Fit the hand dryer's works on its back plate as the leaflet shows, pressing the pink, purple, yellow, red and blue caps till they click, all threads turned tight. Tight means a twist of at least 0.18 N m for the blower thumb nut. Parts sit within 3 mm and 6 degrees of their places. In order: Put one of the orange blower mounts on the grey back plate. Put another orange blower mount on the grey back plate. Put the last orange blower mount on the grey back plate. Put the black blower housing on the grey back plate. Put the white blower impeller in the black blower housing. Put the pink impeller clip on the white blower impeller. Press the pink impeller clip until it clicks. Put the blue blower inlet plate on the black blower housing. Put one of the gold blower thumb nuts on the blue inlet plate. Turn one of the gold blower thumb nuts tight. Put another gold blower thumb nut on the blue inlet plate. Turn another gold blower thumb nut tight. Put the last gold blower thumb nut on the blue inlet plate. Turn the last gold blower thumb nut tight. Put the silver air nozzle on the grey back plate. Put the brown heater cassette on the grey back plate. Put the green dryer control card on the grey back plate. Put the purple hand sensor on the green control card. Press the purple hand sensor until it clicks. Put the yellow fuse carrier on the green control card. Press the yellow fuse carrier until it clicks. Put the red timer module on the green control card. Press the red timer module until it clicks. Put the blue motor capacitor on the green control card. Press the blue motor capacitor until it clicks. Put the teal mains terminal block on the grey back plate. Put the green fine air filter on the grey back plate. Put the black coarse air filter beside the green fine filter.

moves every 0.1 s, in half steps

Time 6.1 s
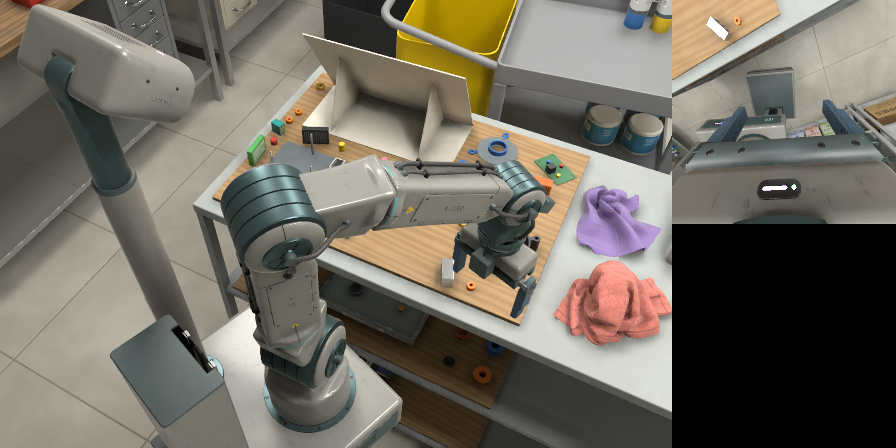C550 R554723396501600499566499425110e478636362

hold
B500500497
B500500491
B500500481
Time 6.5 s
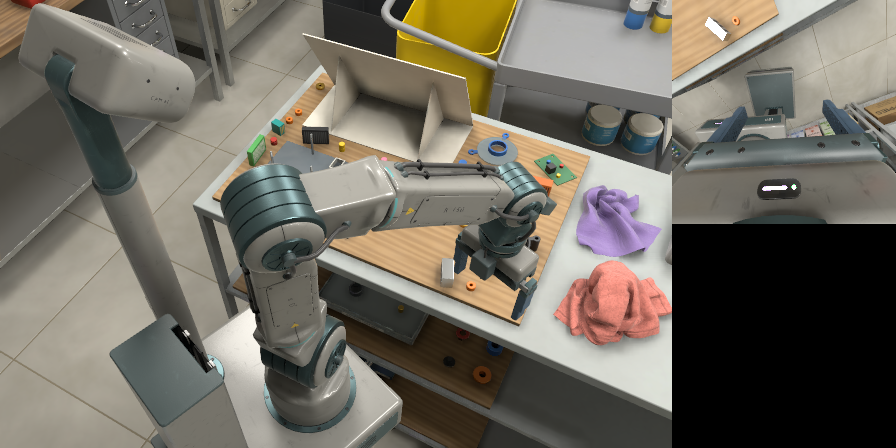C550 R555723395501600499565499424110e478636362

B500500470
B501500461
R500500498 B501500453
B500500446
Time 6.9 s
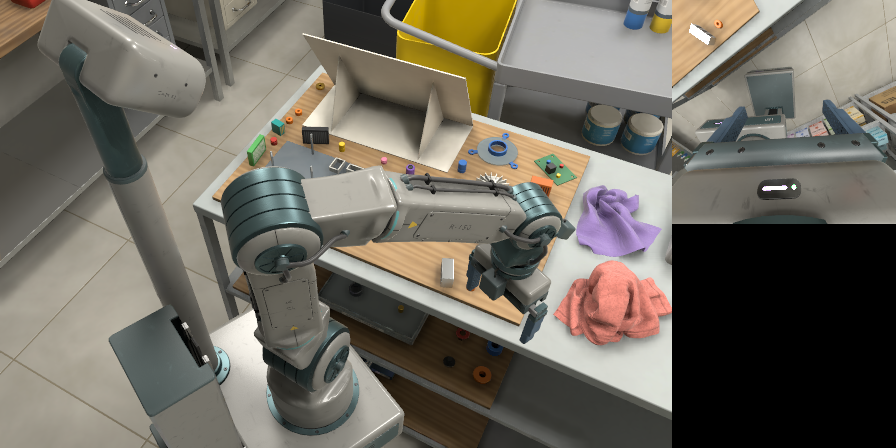C550 R558723384501600499555499416110e478636361

B500500440
B501500434
R502500500 B501500428
B501500424
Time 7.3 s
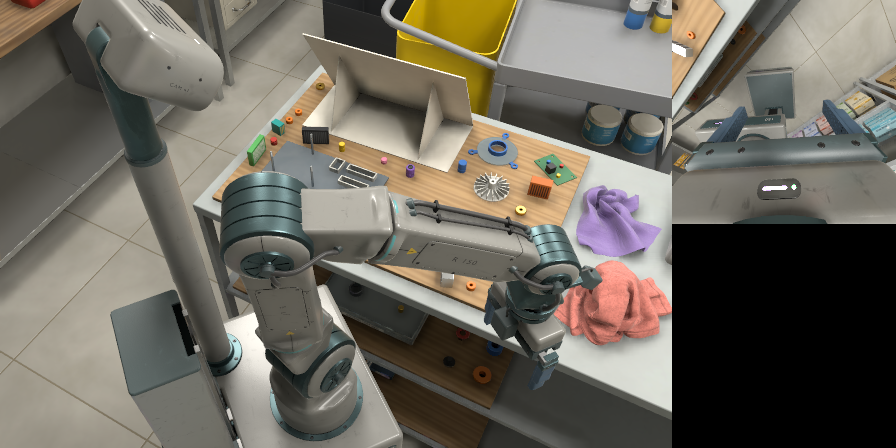C550 R560723366500600499537499407110e477636360

B501500421
B501500419
B500500418
B500500418
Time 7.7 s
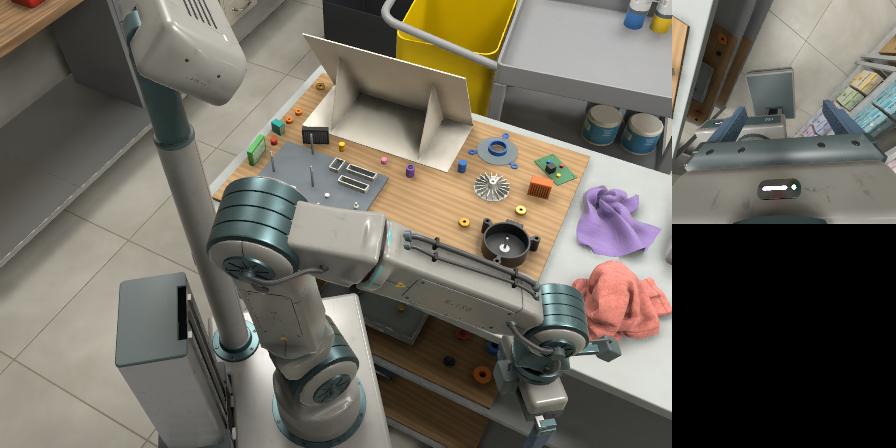C550 R557723343500600499513499401110e475636358

B501500420
B501500423
B501500427
B501500431
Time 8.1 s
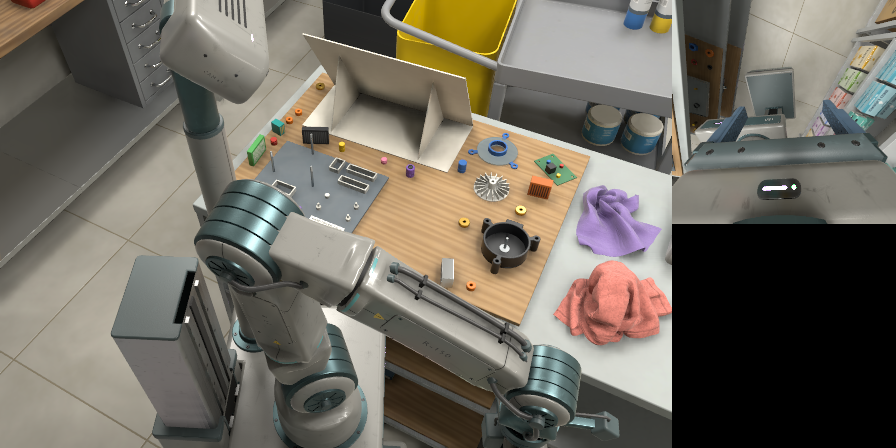C550 R549723324500600499490499400110e473636357

B501500437
B500500444
B500500451
B500500459
